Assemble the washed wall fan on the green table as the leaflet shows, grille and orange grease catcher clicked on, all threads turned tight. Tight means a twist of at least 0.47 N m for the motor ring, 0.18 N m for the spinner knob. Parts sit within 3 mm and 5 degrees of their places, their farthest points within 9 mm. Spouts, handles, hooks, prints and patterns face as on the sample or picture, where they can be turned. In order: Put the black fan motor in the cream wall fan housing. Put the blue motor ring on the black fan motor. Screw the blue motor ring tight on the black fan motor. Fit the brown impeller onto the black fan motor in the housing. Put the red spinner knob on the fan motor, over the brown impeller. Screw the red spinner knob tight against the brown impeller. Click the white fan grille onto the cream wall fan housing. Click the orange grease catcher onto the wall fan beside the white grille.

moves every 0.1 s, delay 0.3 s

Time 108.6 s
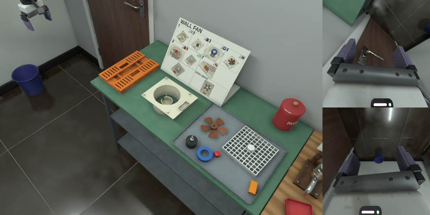C551 R352660510503600500444502417094e270614496 L448665587501600492402503521094e403652651

hold
B502500500
B505500498
B511500497
B517500495
B523500494
B528500492
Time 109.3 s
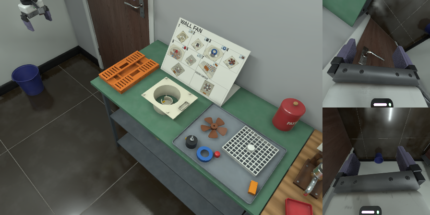C551 R353660509503600500444502417094e271614495 L449665585501600492402503521094e404652650

B534500490
B538500489
B543501488
B548502487
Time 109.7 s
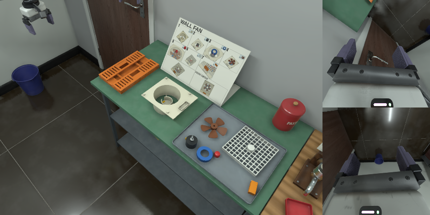C551 R358660500503600500442502418094e275614490 L456665575501600492403503523094e411652642

B552502485
B556502484
B559503483
B562505483
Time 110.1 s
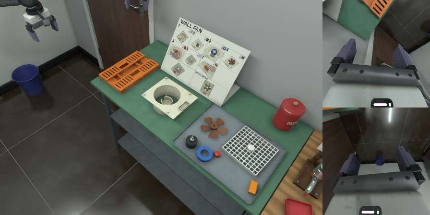C551 R369660483503600500439502421094e286614475 L470665554501600492404503528094e429652620

B566506482
B568507481
B570508480
B572509480
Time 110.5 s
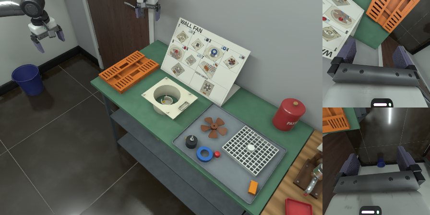C551 R380660466503600500435502424094e296614463 L484665532500600492405503532094e444652603

B573510479
B573512479
B573513480
B573514480
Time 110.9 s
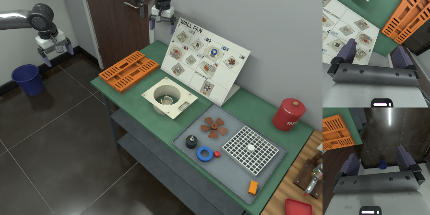C551 R395660443503600500431502428094e310614446 L503665502500600492407503538094e467652576

B572515479
B570515479
B568516480
B566518481
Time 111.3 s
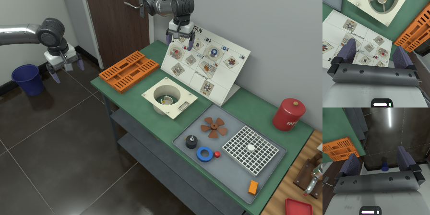C551 R411659419503600499426502433094e326614427 L522665472499600492410503543094e490652548

B564518482
B561517483
B557517483
B553517484
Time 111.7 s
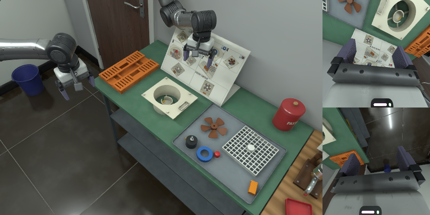C551 R427660396503600499422502438094e345614407 L542665440499600493413503549094e518652515

B549517485
B545516487
B541514488
B537513489
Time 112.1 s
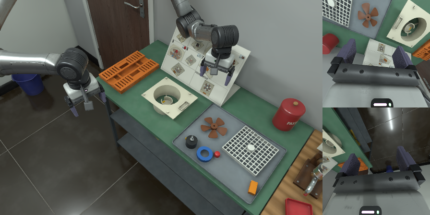C551 R438659380503600499419502441094e354614396 L554665420499600492415503553094e531652498

B532512490
B526510492
B521509493
B516507495
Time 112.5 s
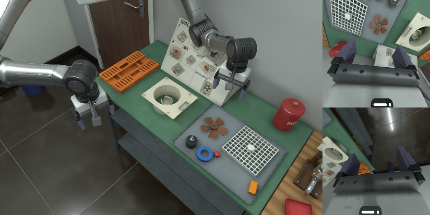C551 R446659367503600499417502444094e364614386 L564665403498600492417503556094e545652481

B511504497
B506502498
hold
hold
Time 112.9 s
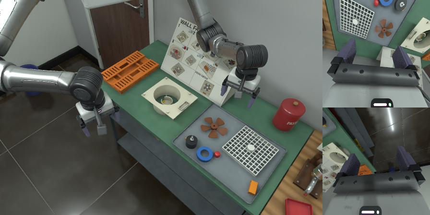C551 R451660361503600499416502445094e369614381 L569665395498600493418503557094e552652472

hold
hold
hold
L496501500500510501500
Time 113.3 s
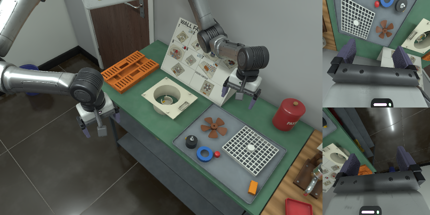C551 R451660361503600499416502446094e370614380 L569665394498600493418503558094e553652470

L492502500500520502495e514495506
L490503500499529503500e531487511
L489504501499535504492e542479513
L487504502500537505500e544473510
L486504502500538505489e536474504
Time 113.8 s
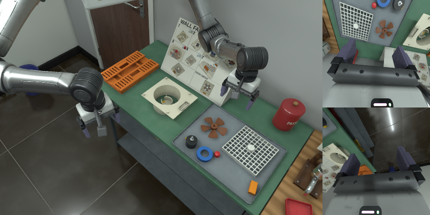C551 R451660361503600499416502446094e370614380 L567666394496600493428502569094e555651471

L486505502499538505500e520482499
L486505502499538505497
L486504501499538505500e511487493
L487504502500538505497e512485492
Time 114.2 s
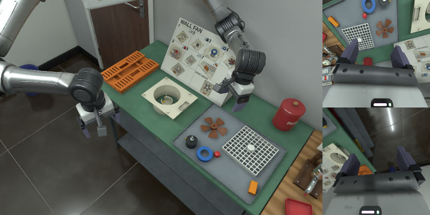C551 R451660361503600499416502446094e370614380 L562667394487599497473499596083e572641475

L488504502500538504500e506488490
L487504502501538504497
L487504502502538503500e504487485
L488504502503538501497e506482482
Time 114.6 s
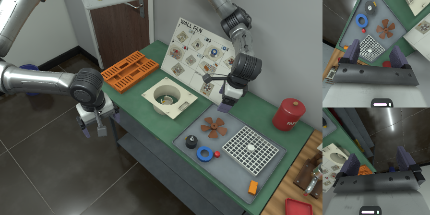C551 R451660361503600499416502446094e370614380 L556669395481598506530500595077e577635472

L489504502504538500500e506479479
L488504502505538501497e502482479
L490504502505537501500e501482479
L490504502505537501497e498485481
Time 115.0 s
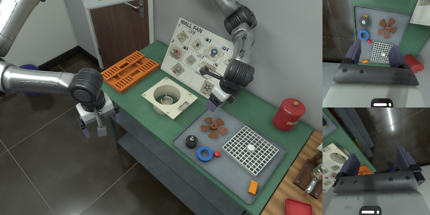C551 R451660361503600499416502446094e370614380 L551671396484597519577500564071e578629466

L489503501504538501500e497483480
L489504501504538501496e496484481
L490504501504538501500e494490484
L490504501504538501497e493494486
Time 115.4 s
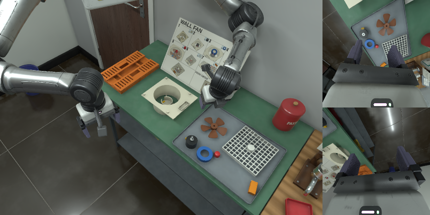C551 R451660361503600499416502446094e370614380 L546673397498595532599498512065e579622457

L489504500503538499500
L490504498502537496497
L490504498502537495500
L490504498501538496497
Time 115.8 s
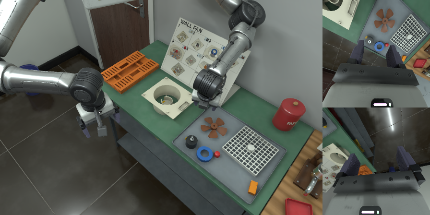C551 R451660361502600499416502446094e370614380 L541675398516593533590500456058e576617450

L490504498501538496500
L489504498501538496497
L488504497501537496500e498490491
L488504497501537496497
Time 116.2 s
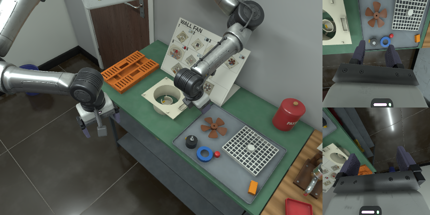C551 R451660361502600499416502446094e370614380 L537677397538590520552498414052e574615445

L488503497501537496500
L488504498501535496500
L490503498501528497500
L493502498500519498500
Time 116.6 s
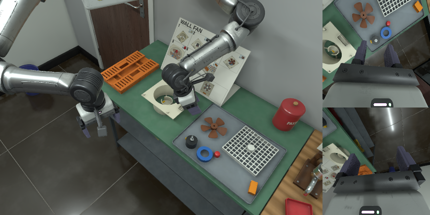C551 R451660361503600499416502446094e370614380 L532679396549587496497498400046e573611442

L496501499500510499500
hold
hold
hold
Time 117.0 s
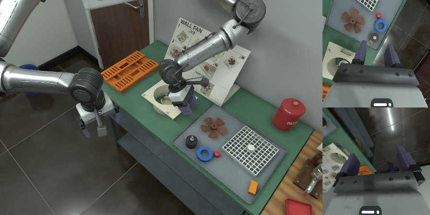C551 R451660361503600499416502446094e370614380 L528680395547585477456500410046e573608440

R500502500 L501502500
R500507500e500507500 L501507500e500505499
R500515500e500515500 L500515500e500514499
R500522501e500521500 L499522501e499521500
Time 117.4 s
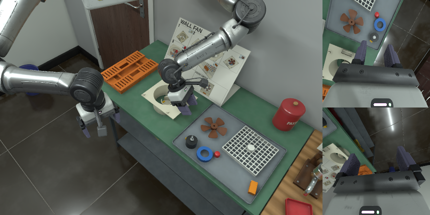C551 R451660361503600499416502446094e370614380 L527680395546585475453500412046e573608440

R500527500e500523501 L500526501e498524500
R500526500e500523501 L500526500e499523500
R500522500e500522500 L500522500e500522500
R500520500e500521500 L500520500e500521500
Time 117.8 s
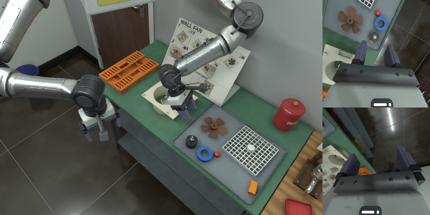C551 R451667361503600499416502446094e370619380 L527688395547585476453500412046e572613440

R500520500e500520500 L501520499e500520500
R500519500e500519500 L500519500e500519500
R500519500e500519500 L500519500e500519500
R500517500e500519500 L500517500e501518500
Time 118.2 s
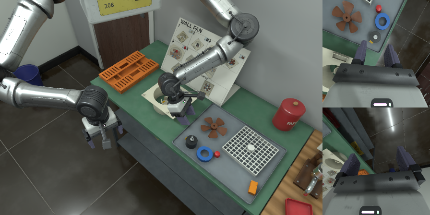C551 R451677361503600499416502446094e370629380 L528698395547585476453500412046e572623440

R500512500e500516499 L500512500e502515500
hold
hold
hold
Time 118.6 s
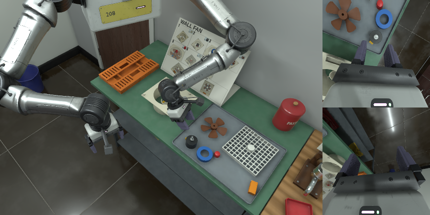C551 R451685361502600499416502446094e370637380 L528705395547585476453500412046e572631440

hold
hold
L505505497500500500494
L511511493500500500486
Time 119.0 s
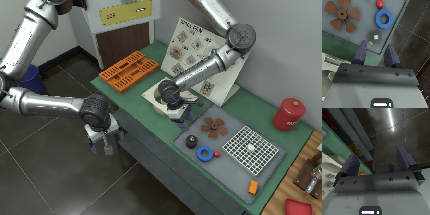C551 R451685361503600499416502446094e370639380 L528706395547585476453500411046e573633440

L516515490
L517516489500501500484
L514513491
L509509494
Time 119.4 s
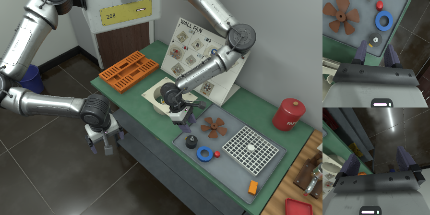C551 R451685361503600499416502446094e370639380 L532710392547585476453500411037e573634441

L505505497
L502502499
L501501499
hold
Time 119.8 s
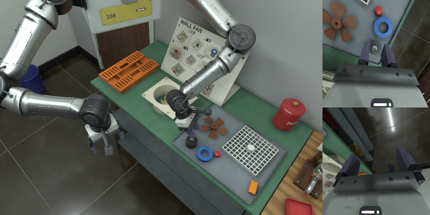C551 R451685361503600499416502446094e370639380 L536714389546585475453500412030e573635442

hold
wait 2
L500507500500500500496
L500514500500500500495
L500517500
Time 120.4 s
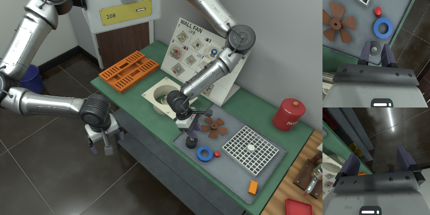C551 R451685361503600499416502446094e370639380 L536714389546585475453500412030e573635442

L500517500
L500515500500500500487
L500512501
L500507501
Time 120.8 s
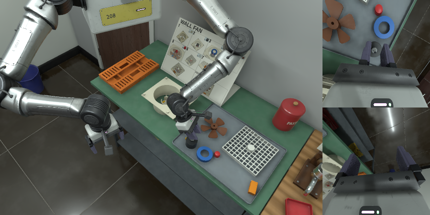C551 R451685361503600499416502446094e370639380 L536719389546585475453500412025e572638442

hold
L500500499
L500500499500500500494
L500500500
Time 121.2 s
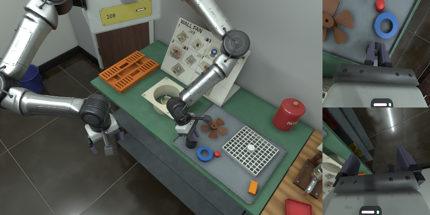C551 R451685361503600499416502446094e370639380 L536724389546585475453500412012e570641442

hold
hold
L500500500500500500497
hold
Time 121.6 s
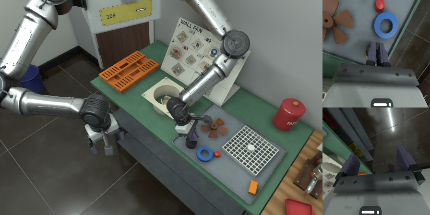C551 R451685361503600499416502446094e370639380 L536724389546585475453500412007e570641442

hold
L500488500
L499474502
L496464509500499500500
L492462520500498500500e514481502
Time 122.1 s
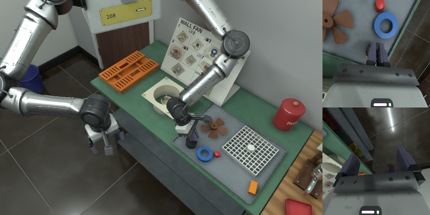C551 R451685361503600499416502446094e370639380 L536724389546585475453500412006e570641442

L485466533500496500500e512487504
L481472542500495500500e508495505
L478478548500494500500
L479481549500493500500
